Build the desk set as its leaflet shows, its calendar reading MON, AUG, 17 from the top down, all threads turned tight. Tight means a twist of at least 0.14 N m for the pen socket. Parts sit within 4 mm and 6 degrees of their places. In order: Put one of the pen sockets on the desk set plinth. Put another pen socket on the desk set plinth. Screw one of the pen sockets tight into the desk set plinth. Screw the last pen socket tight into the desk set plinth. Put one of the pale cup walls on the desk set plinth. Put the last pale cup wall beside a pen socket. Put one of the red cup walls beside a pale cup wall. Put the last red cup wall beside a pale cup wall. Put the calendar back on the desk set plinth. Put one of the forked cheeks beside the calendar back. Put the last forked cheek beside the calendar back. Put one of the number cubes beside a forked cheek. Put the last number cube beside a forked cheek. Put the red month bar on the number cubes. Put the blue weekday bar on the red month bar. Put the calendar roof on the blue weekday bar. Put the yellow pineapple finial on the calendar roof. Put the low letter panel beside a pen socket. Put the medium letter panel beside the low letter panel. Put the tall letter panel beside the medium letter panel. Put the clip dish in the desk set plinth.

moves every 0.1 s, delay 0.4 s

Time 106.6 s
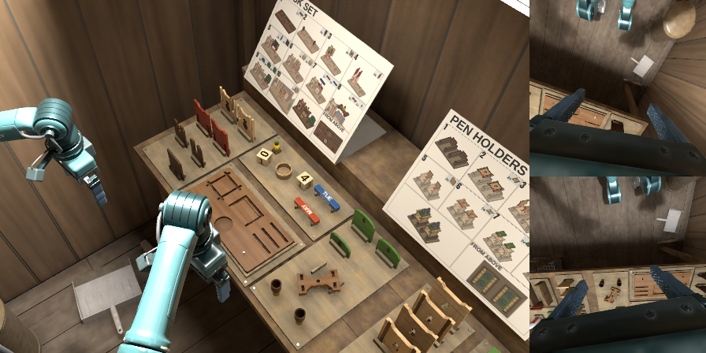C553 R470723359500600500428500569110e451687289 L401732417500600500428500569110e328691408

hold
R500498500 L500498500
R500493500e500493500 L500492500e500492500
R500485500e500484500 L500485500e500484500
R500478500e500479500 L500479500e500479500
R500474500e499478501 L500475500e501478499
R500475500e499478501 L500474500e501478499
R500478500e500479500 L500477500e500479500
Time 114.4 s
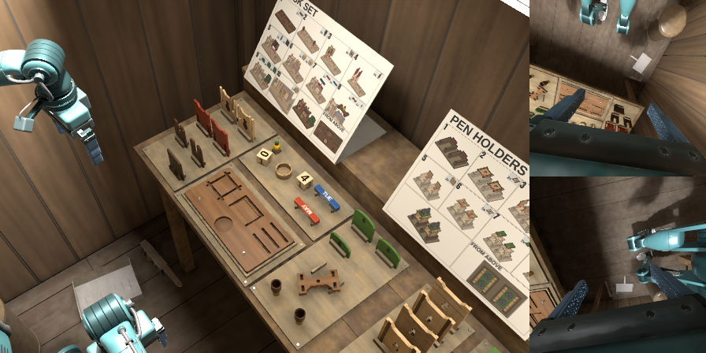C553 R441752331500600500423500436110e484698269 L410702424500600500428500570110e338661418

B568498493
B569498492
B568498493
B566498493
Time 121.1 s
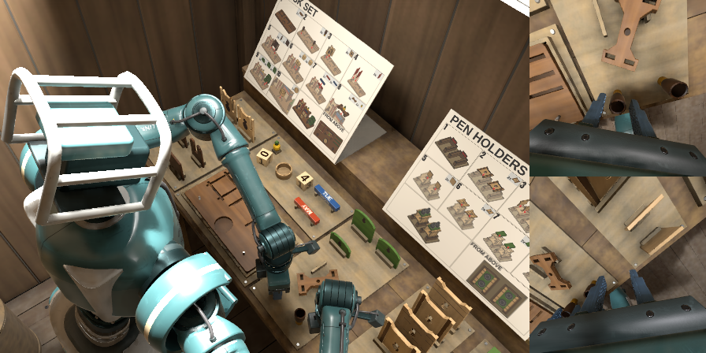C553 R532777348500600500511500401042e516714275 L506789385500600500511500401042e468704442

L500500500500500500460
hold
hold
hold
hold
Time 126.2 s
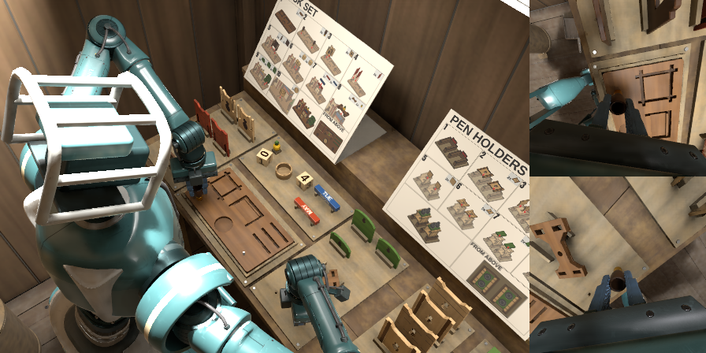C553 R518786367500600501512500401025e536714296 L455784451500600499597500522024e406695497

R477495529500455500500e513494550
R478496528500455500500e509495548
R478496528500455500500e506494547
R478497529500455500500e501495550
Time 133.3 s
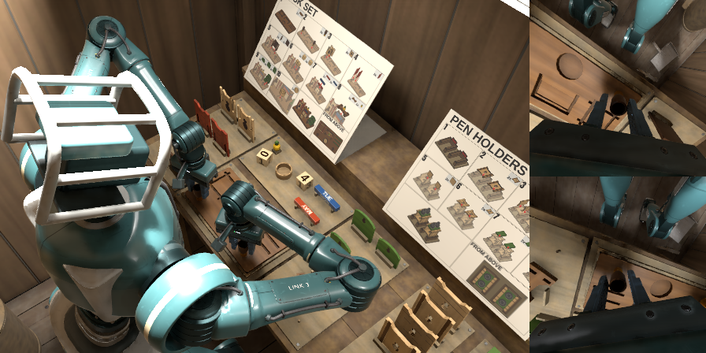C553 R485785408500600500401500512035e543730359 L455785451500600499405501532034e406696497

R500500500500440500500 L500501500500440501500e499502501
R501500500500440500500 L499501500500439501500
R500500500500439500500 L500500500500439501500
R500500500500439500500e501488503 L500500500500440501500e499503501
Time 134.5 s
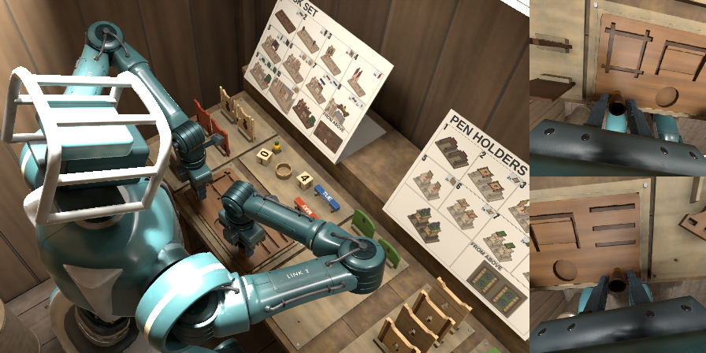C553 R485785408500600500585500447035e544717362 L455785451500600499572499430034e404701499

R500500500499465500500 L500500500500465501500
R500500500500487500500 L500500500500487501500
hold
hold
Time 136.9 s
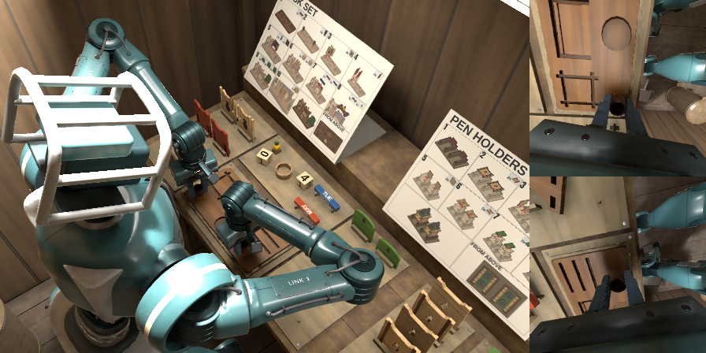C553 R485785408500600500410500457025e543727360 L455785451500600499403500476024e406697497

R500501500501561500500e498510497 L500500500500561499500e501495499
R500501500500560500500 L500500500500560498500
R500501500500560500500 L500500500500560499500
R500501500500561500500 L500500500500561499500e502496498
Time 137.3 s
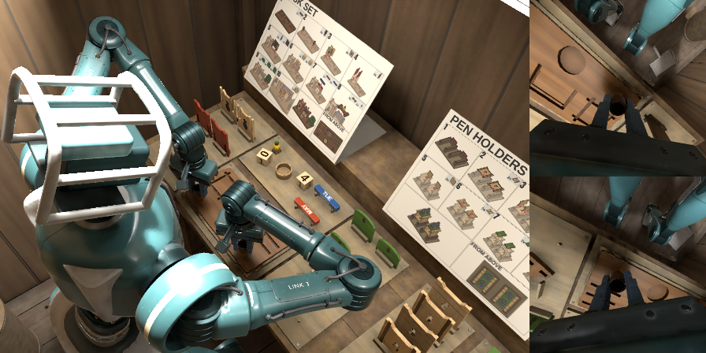C553 R485785408500600500406500533024e543730360 L455785451500600499414501552024e406696497

R500501500501561500500 L500500500500561499500
R499501500501556500500e497510497 L500500500500557499500
R499501500500535500500 L500500500500536499500
R500501500500513500500
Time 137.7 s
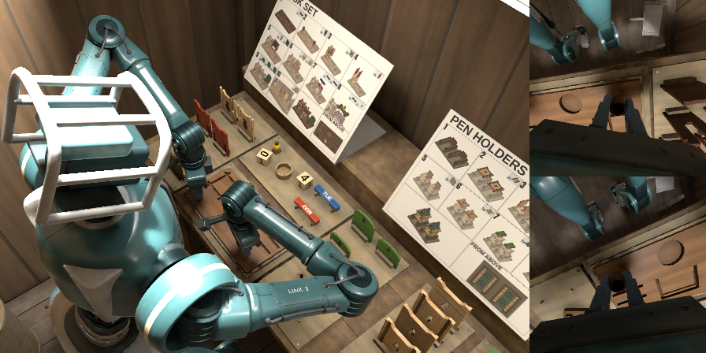C553 R485785408500600500478500598024e541737358 L455785451500600498498502600024e407694497

hold
hold
R500500500500496500510 L500500500500496500510
R500500500500488500500 L500500500500489500500
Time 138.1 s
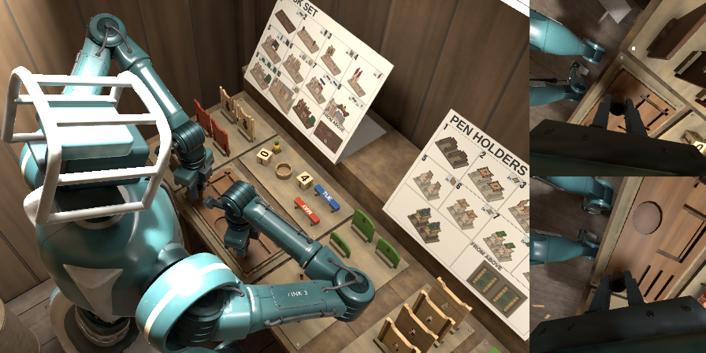C553 R485785408500600500532500595024e540740358 L455785451500600498550501586024e407693497

R500500500500469500500 L500500500500470501500
R500500500500451500500 L500500500500451501500e501501499
R500500500500442500500 L500501500500441501500
R500500500500440500500 L500500500500439501500
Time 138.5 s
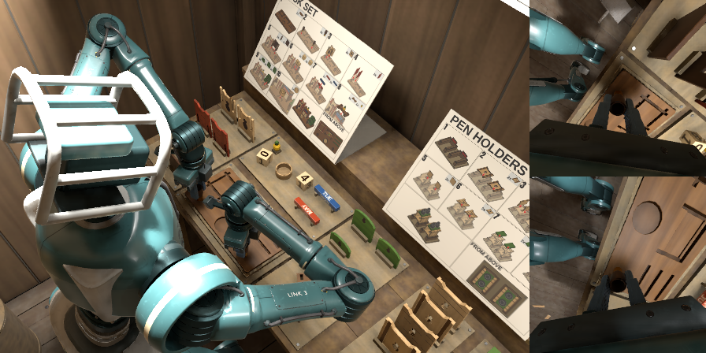C553 R485786408500600500524500597034e540739358 L455785451501600498544501590032e407694497

R500500500499439500500e503485503 L500500500500439501500e500502500
R500500500499439500500 L500500500500440501500
R500500500500439500500 L500500500500440501500
R500500500500440500500 L500500500500439501500e499503501
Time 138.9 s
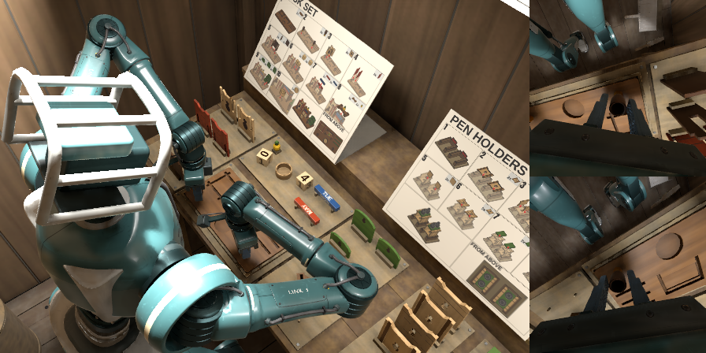C553 R486786408500600500458500591034e541736358 L455785451501600498477502597034e406694497

R500500500499440500500 L500500500500439501500
R500500500499439500500 L500500500500440501500
R500500500500439500500 L500500500499440501500e497503501
R500500500500440500500e501488503 L500500500500439501500
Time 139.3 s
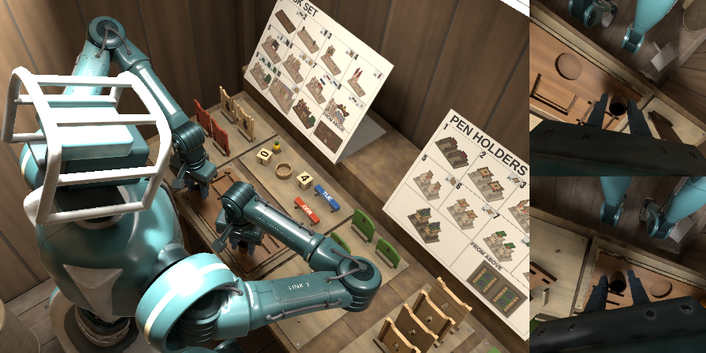C553 R486786408500600501401500512034e543730359 L455785451500600499405501532034e406696497

R500500500500440500500 L500500500500439501500
R500499500499440500500 L500500500500440501500
R500500500499439500500 L500500500500440501500e497503502
R500500500500439500500 L501500500500440501500
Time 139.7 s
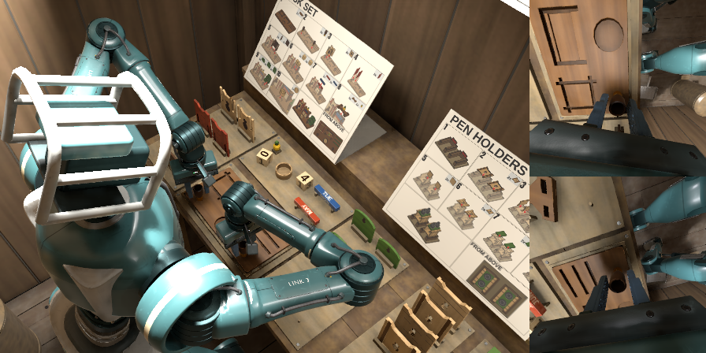C553 R485786408500600500422500438034e543726360 L455785451500600498410500455034e405697498

R500500500500440500500 L500500500500440501500e498502501
R500500500500440500500e500487503 L500500500500439501500
R500500500500440500500 L500500500500439501500
R500500500500439500500 L500500500500440501500
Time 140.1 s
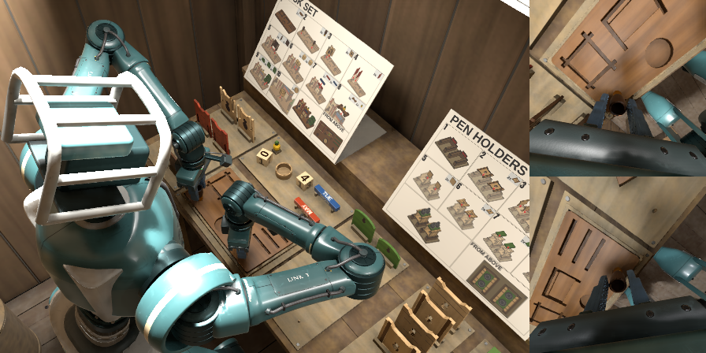C553 R485786408500600500511500401034e544721362 L455785451500600499490499401034e405700498

R500500500499439500500 L500500500500440501500e498503501
R500499500500440500500 L500500500500439501500
R500500500500440500500 L500500500500439501500
R500500500500444500500 L500500500500444501500e500503500
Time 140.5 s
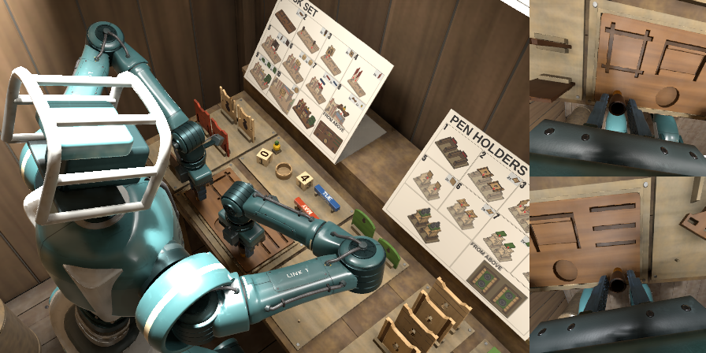C553 R485786408500600500585500447034e544716363 L455785451500600499572499430034e404701499

R500500500500464500500 L500500500500465501500
L500500500500487501500
R500500500500498500500
L500500500500500500500
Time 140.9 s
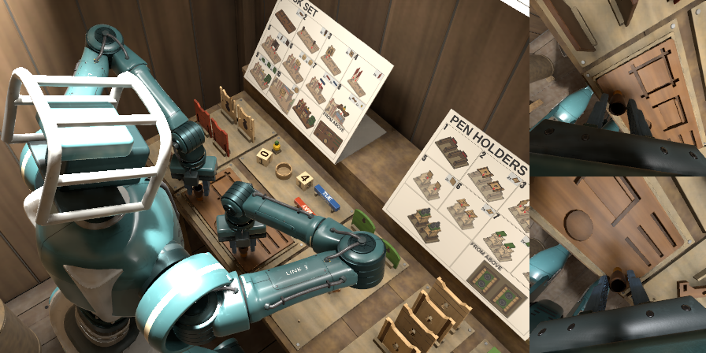C553 R485786408500600500595500531034e543713363 L455785451501600499599500511034e403703499

hold
R501500500500501500466 L500500500500501500466
R501500500500504500500 L500500500500504500500
R500500500500511500500 L500500500500511500500
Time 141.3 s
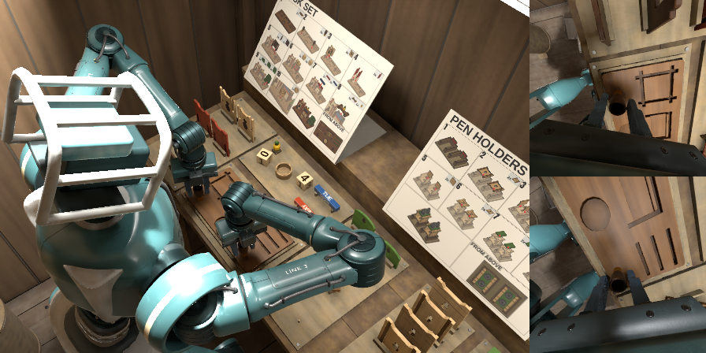C553 R485786408500600500591500542034e543713363 L455785451500600499598500522034e403703499

R500500500500530500500 L500500500500530499500
R500500500500550500500 L500500500500549499500e500496500
R500500500500559500500 L500500500500559499500
R500500500500560500500e500506499 L500500500500561499500e502495499
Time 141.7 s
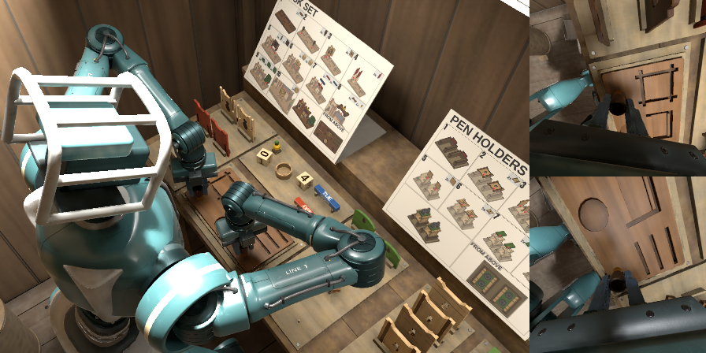C553 R485786408500600500594500535025e543713363 L455785451500600499599500515025e403703499

R500500500500560500500 L500500500500560498500
R500500500501561500500 L500500500499560498500e501495498
R500500500501561500500 L500500500499561499500
R500500500500560500500 L500500500500561499500
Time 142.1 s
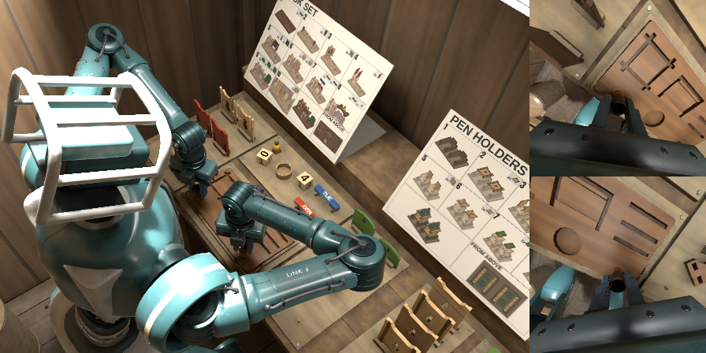C553 R485786408500600500590500457025e544716363 L455785451500600499579500439024e404701498

R500500500500560500500 L500500500500560499500e502496499
R500500500500561500500 L500500500500560499500
R500500500500561500500e500507498 L500500500500561498500e502495498
R500500500501561500500 L500501500500561498500
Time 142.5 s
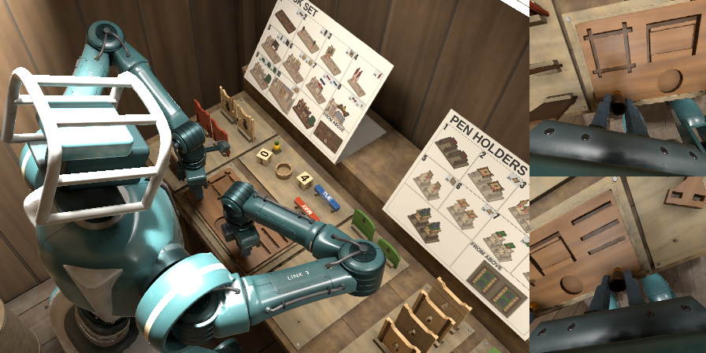C553 R485786408500600500523500403025e544721362 L455785451500600499502499400024e405700498

R500500500501560500500 L500501500500560499500
R500500500500560500500 L500500500500560499500e501496499
R500500499500561500500 L500500500500561499500
R500500499500561500500 L500500500500561499500
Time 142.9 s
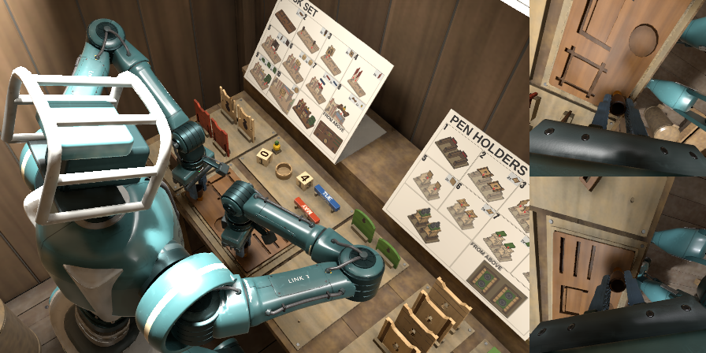C553 R485786408500600500437500422025e543724361 L455785451500600499423499436024e405698498

R500500499500560500500e499509498 L500500500500561499500e502496499
R499500500500560500500 L500501500500560498500
R499501500501560500500 L500501500500560498500e501495499
R499501500501561500500 L500500500500561499500
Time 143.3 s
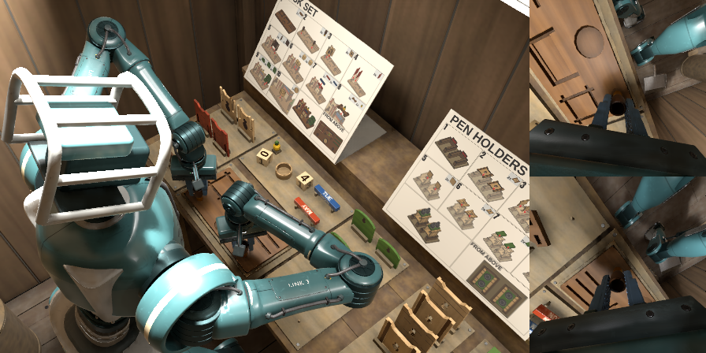C553 R485786408500600500400500500025e543730360 L455785451500600499402500521024e406697497

R499501500500561500500 L500500500500561499500
R499501500500560501500 L500500500500560499500e501497499
R499501500501560500500e497511497 L500500500500560499500
R500501500501556500500 L500500500500557499500
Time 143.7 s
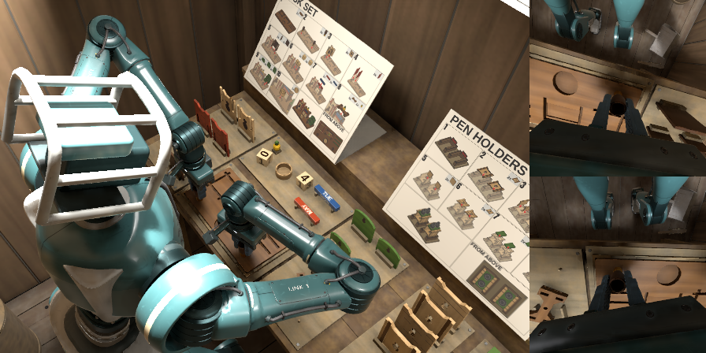C553 R486786408500600500438500578025e542734359 L455785451500600499455501589024e407695497

R499501500500536500500 L500500500500536499500
L500500500500513499500
R500500500500502500500
hold
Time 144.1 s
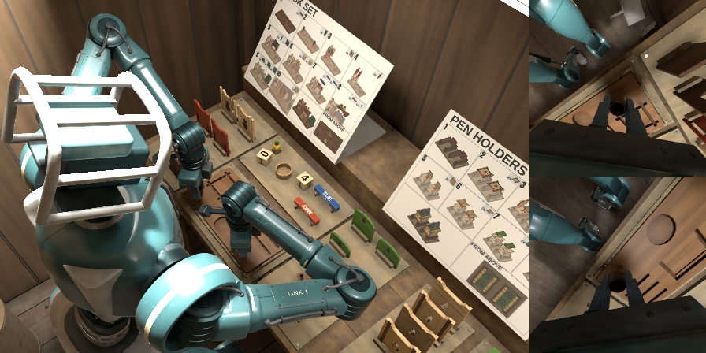C553 R486786408500600500520500598025e540739358 L455785451500600499540501592024e407693496

R499500500500499500510 L500500500500499500510
R499500500500496500500 L500500500500496500500
R500500500500489500500 L500500500500489500500
R501500500500470500500 L500500500500470501500e500500500
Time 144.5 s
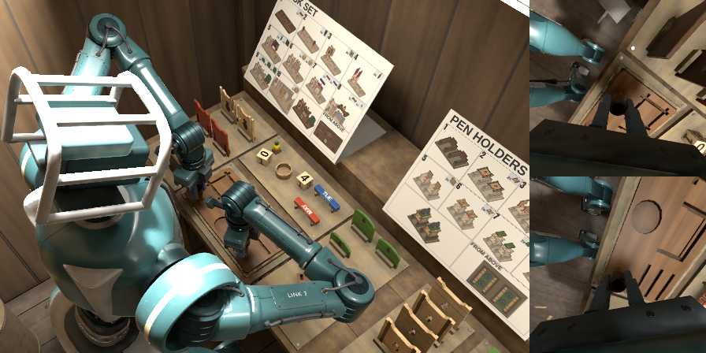C553 R486786408500600500532500595025e540740357 L455785451500600498550501586024e407693496

R501500500500451500500 L500500500500451501500e497508502
R500500500500442500500 L501500500500442501500e496515503
R499500500500440500500 L500501500500440501500
R500500500500439500500 L500501500500439501500
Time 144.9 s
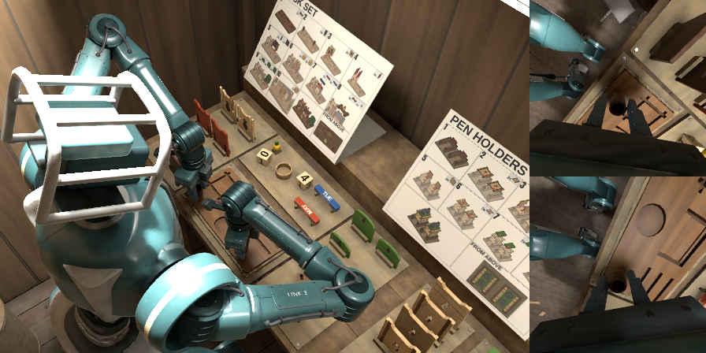C553 R485786408500600500510500599035e540739358 L455785451500600498530502595034e407694497

R501500500499439500500e503485504 L500500500500439501500
R500500500499439500500 L500500500500440501500e500502500
R500500500500440500500 L500500500500440501500
R500500500500440501500 L500500500500439501500
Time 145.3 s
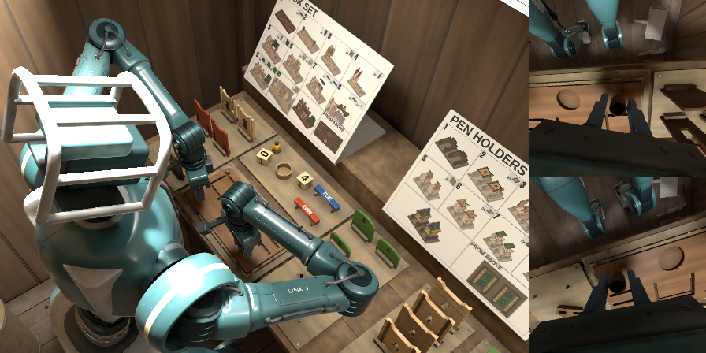C553 R485786408500600500430500571035e542734359 L455785451500600499446501584034e405699498

R500500500499440500500 L500500500500439501500e498504501
R500500500499439500500 L500500500500440501500
R500500500500439500500 L500500500500440501500
R500500500500440500500e501487502 L500500500500439501500e499503500
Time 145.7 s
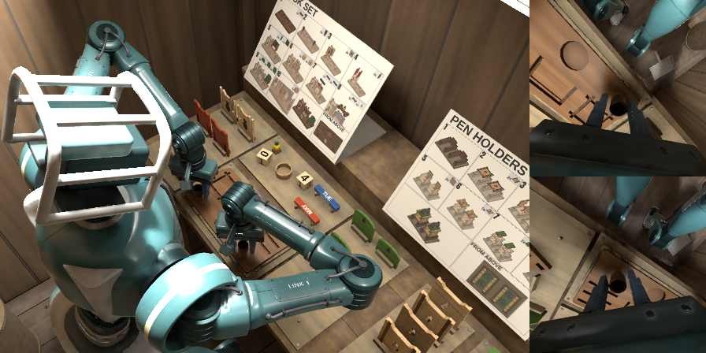C553 R485786408500600500401500489035e543728359 L455785451500600499400500510034e404701498

R500500501500440500500 L500500500500439501500
R500500500500439500500 L500500500500440501500
R500500500500439500500 L500500500500440501500e498503501
R500499500500440500500 L500500500500439501500
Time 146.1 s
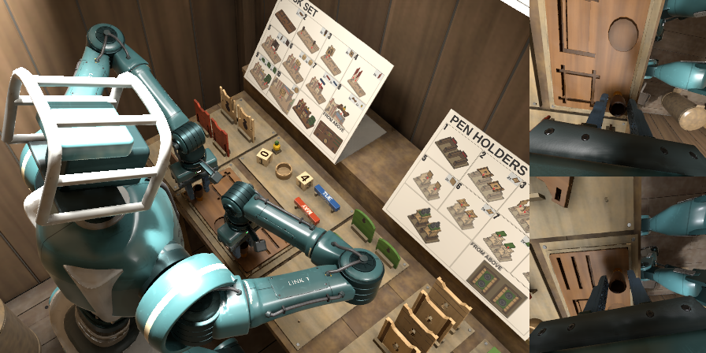C553 R485786408500600500437500422035e543725360 L455785451500600499423499437034e404702499

R500499500500440500500 L500500500500439501500
R500500500499440500500 L500500500500440501500e498504501
R500500500500439500500 L500500500500440501500
R500500500500439500500e500490502 L500500500500440501500
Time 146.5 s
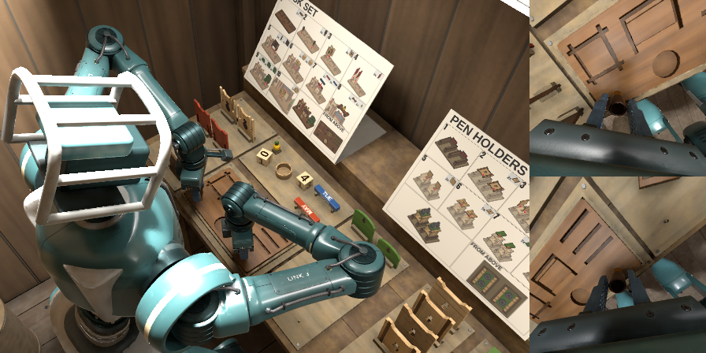C553 R485786408500600500533500406035e544720362 L455785451500600499513499401034e403704499

R500500500500440500500 L500500500500439501500
R500500501500440500500 L500500500500439501500e499503500
R500501500500444500500 L500501500500444501500
R500500500500464500500 L500500500500465501500
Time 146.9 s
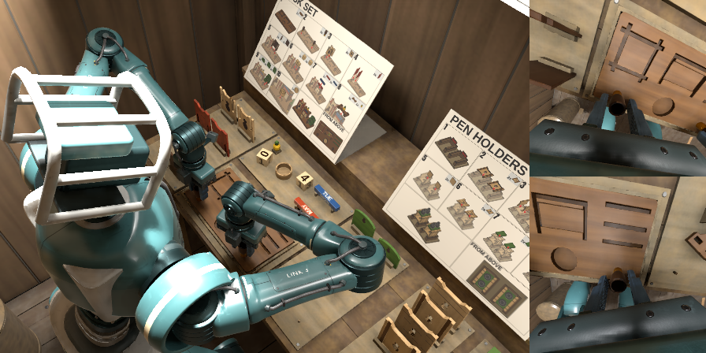C553 R485786408500600500590500457035e544717363 L455785451500600498579499439034e402705499

Re500494501 L500499500500487500500
R500500500500498500500 L500500500
hold
R501500500500501500466 L500500500500501501466
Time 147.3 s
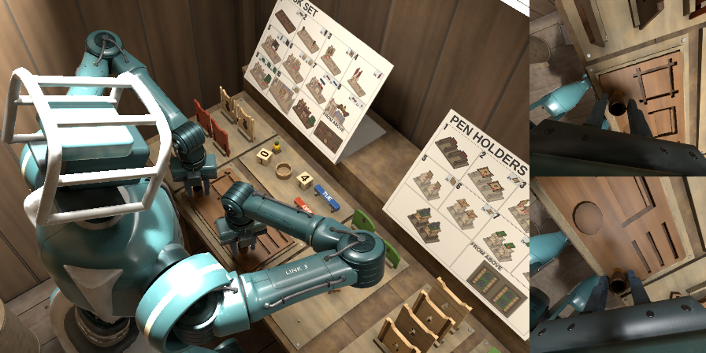C553 R485786408500600500592500540035e543713364 L455785451500600499598500520034e402708500

R501500500500504500500 L500500500500504500500
R500500500500511500500 L500500500500511500500
R500500500500530500500 L500500500500530499500
R500500500500550500500 L500500500500549499500e502495499
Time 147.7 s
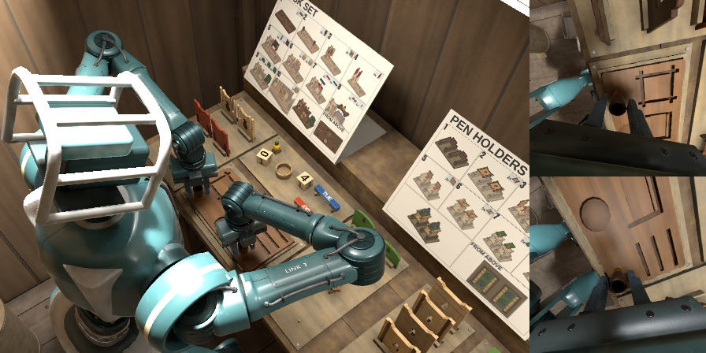C553 R485786408500600500591500542035e543712364 L455785451501600499598500522034e402708500

R500500500500559500500 L500500500500559499500
R500500500500560500500 L500500500500561499500
R500500500500560500500 L500500500500560498500e501495499
R500500500501561500500 L500500500500560498500
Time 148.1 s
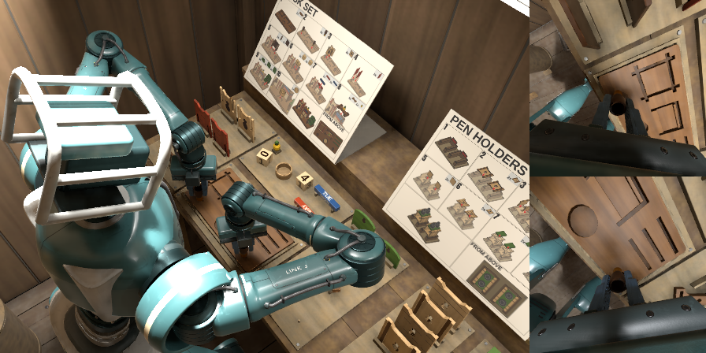C553 R485786408500600500599500511025e543713363 L455785451500600499600499491024e402708500

R500500500501561500500 L500500500500561499500
R500500500500561500500e500507499 L500500500500561499500e503494499
R500500500500560500500 L500500500500560499500
R500500500500560500500 L500500500500560499500
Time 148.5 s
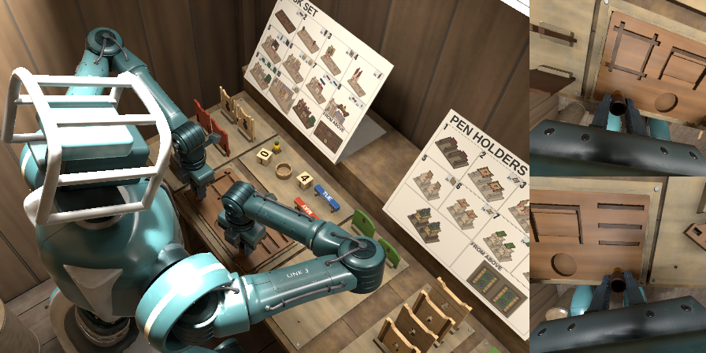C553 R485786408500600500563500422025e544718362 L455785451500600499545499411024e403705499

R500500500500561500500 L500500500500561499500e502495499
R500500500500561500500 L500500500500561499500
R500500500500560500500 L500500500500561499500
R500500500501560500500 L500500500500560498500e502495498
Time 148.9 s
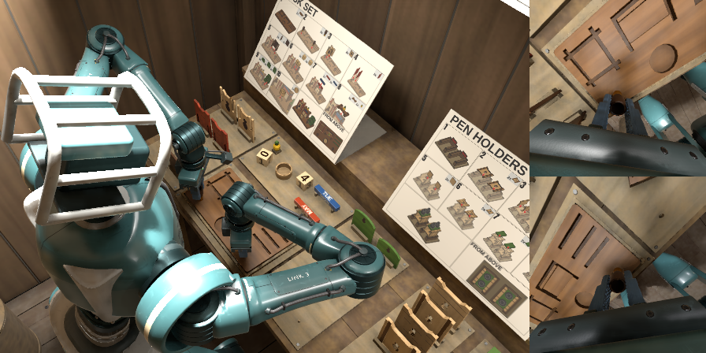C553 R485786408500600500478500402025e544722361 L455785451500600499459499409024e404703499

R500500500501561500500 L500500500500560498500
R499500500500561500500e499508499 L500500500500561499500
R499500500500560500500 L500500500500561499500
R499500500500560500500 L500500500500560499500e502494499
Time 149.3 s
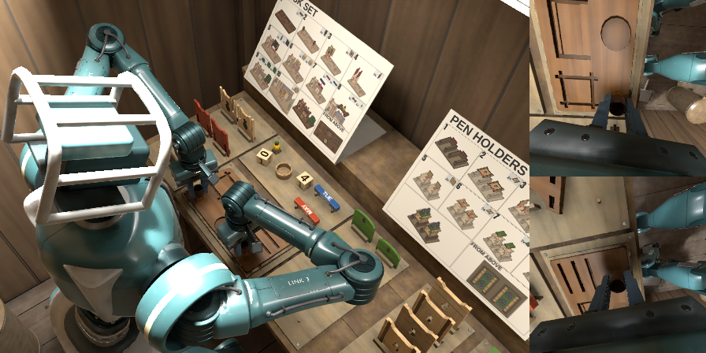C553 R486786408500600500410500456025e543727360 L455785451500600499403500476024e404701498

R500500500501561500500 L500500500500560499500
R500500500501561500500 L500500500500561499500
R500500500500560500500 L500500500500561499500
R500500500500560500500e497511497 L500500500500561499500e502495497
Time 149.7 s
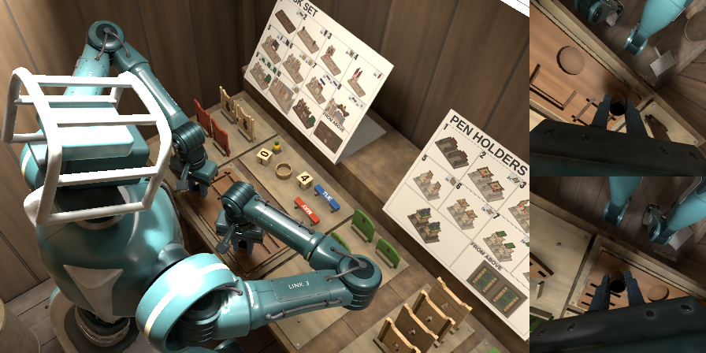C553 R485786408500600500406500533025e543730360 L455785451500600499414501552024e405700498

R500500500501561500500 L500500500500560499500
R500500500501557500500 L500500500500556499500
R500500500500535500500 L500500500500536499500
R500500500500513500500
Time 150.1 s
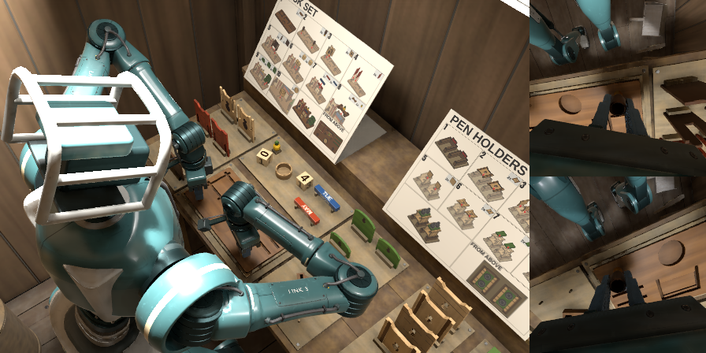C553 R485786408500600500467500594025e541736358 L455785451500600499487501599024e405698498

hold
L500500500500500500500
hold
R500500500500499500510 L500500500500500500510
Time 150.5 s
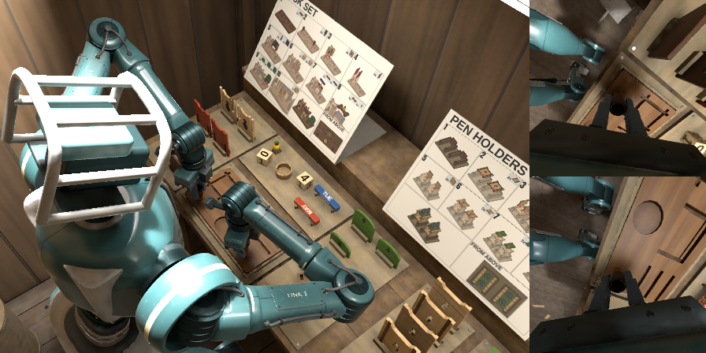C553 R485786408500600500532500595025e540741357 L455786451500600498550501586024e406697497

R500500500500496500500 L500500500500496500500e503497498
R500500500500489500500 L500500500500489500500
R500500500500470500500 L500500500500470500500
R500500500500451500500e504487502 L500501500500451501500
R500500500500441500500 L500500500500441501500
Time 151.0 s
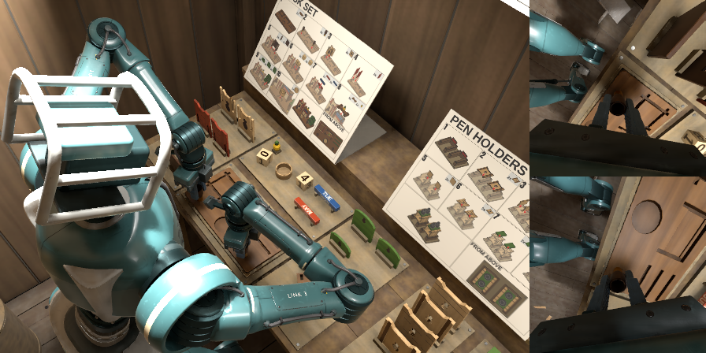C553 R485786408500600500529500596035e540740357 L455786451500600498548501587033e406697497

R500500500500440500500 L500500500500440501500e498503501
R499500500499440500500 L500500500500440501500
R500500500499439500500 L500500500500439501500
R500500500500439500500e503486502 L500500500500439501500e499503501
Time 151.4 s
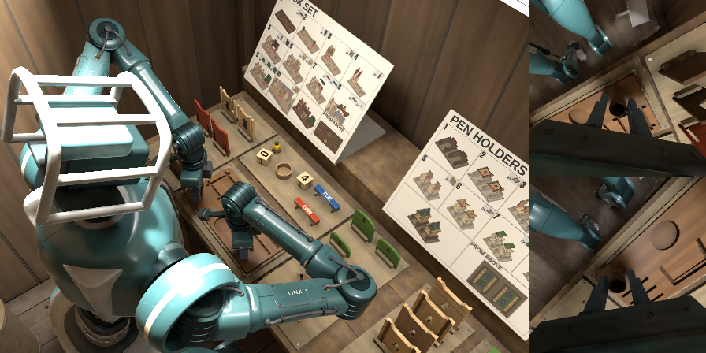C553 R485786408500600500479500598035e541738358 L455786451500600499499501600034e406697498

R500500500500440500500 L500500500500440501500
R500500500499440500500 L500500500500440501500
R500500500499439500500 L500500500499439501500e497504501
R500500500500439500500 L500500500499439501500
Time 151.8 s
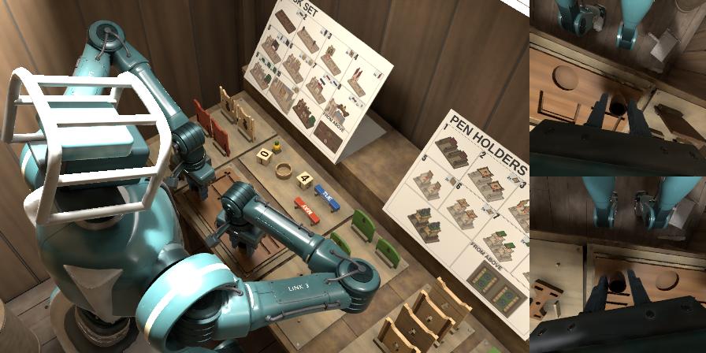C553 R485786408500600500410500544035e542733359 L455786451500600499421501561034e405699498

R500500500500440500500 L500500500500440501500
R500500500500440500500e501487502 L500500500500440501500e499503500
R500500500499440500500 L500500500500439501500
R500500500499439500500 L500500500500439501500
